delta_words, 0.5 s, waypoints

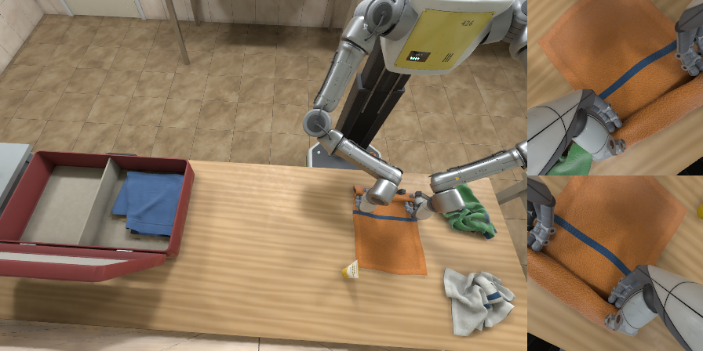R 458 1072 454, 11 64 76, -9 77 -64, 22, tips 15 32 135, 25 69 135, 7 70 135, -11 70 132. L 653 1072 426, 10 64 76, 8 -76 64, 22, tips 15 -32 134, 25 -70 135, 7 -70 135, -11 -70 131. Base. Camera 1117, 1 89 45, 100 -1 0

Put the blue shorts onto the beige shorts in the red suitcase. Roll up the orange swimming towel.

R left 1 up 22 near 19 tipnear 5 tipleft 1 open 20t498489499i500512500m500511500r500512499 L left 2 up 22 near 19 tipnear 5 cw 1 tipleft 1 open 22t498512500i500488500m500488500r500488500 B500500500
